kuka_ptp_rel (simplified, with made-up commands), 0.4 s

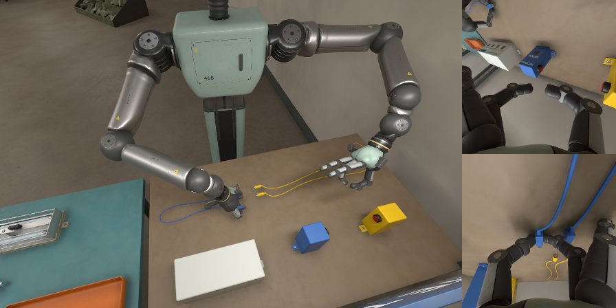R joints 63 26 -86 93 -63 -11 -41, 465 15 835, -6 38 -92, -99 -17 -1, 7, tips 0 -12 142, 23 94 136, 0 12 144, -23 94 136. L joints 49 91 -61 111 -40 19 20, 515 372 1026, 44 -54 -72, 22 84 -50, 18, tips 0 19 129, 23 -103 129, 0 -17 131, -23 -103 129. Torso joints 797. Base. Camera 833 -24 1643, -63 3 -78, 9 99 -4

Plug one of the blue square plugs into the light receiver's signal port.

R: PTP_REL {A1 1.88, A2 0.79, A3 1.51, A4 3.21, A5 -2.71, A6 0.58, A7 3.11}
R: GRIP(0.0)
R: SET_thumb({thumb_x 0.0, thumb_y -8.7, thumb_z 4.4})
R: SET_index({index_x 0.0, index_y -8.0, index_z 4.6})
R: SET_middle({middle_x 0.0, middle_y 12.5, middle_z 8.1})
R: SET_ring({ring_x 0.0, ring_y -8.4, ring_z 4.8})
L: PTP_REL {A1 -0.07, A2 0.26, A3 -0.08, A4 0.34, A5 0.28, A6 -0.08, A7 0.09}
L: GRIP(17.5)
